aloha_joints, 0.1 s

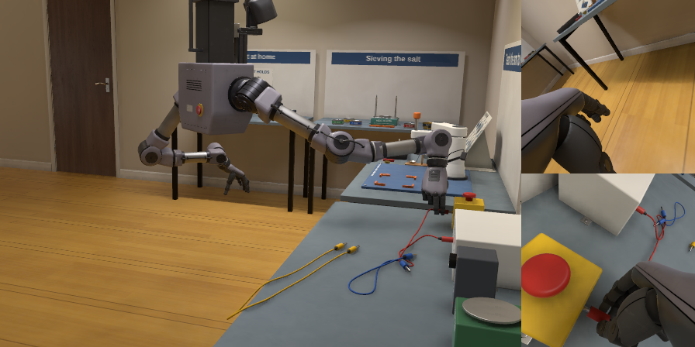R joints 41 45 48 16 -102 115, 446 -722 834, 32 14 -94, -77 -54 -35, 8, tips 14 37 124, 22 60 126, 5 58 125, -12 43 55, -28 40 50. L joints -36 22 128 8 -54 16, 297 335 688, 0 0 -100, -100 1 0, 96, tips 15 12 123, 26 -105 124, 5 -106 125, -16 -106 122, -40 -102 103. Torso joints 356. Base. Camera -1007 -1870 1301, 54 82 -20, 84 -54 2
[-0.629, 0.386, 2.232, 0.144, -0.939, 0.279, 1.00, 0.015, 0.012, 0.123, 0.026, -0.105, 0.124, 0.005, -0.106, 0.125, -0.016, -0.106, 0.122, -0.040, -0.102, 0.103, 0.723, 0.789, 0.837, 0.272, -1.782, 2.011, 0.08, 0.014, 0.037, 0.124, 0.022, 0.060, 0.126, 0.005, 0.058, 0.125, -0.012, 0.043, 0.055, -0.028, 0.040, 0.050, 0.356, 0.000, 0.000, 0.000]

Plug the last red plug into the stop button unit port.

[-0.620, 0.374, 2.231, 0.144, -0.946, 0.268, 1.00, 0.015, 0.012, 0.123, 0.026, -0.105, 0.124, 0.005, -0.106, 0.125, -0.016, -0.106, 0.122, -0.040, -0.102, 0.103, 0.792, 0.776, 0.749, 0.220, -1.742, 1.978, 0.00, 0.017, 0.056, 0.117, 0.021, 0.049, 0.122, 0.005, 0.049, 0.121, -0.012, 0.042, 0.056, -0.027, 0.040, 0.051, 0.356, 0.000, 0.000, 0.000]
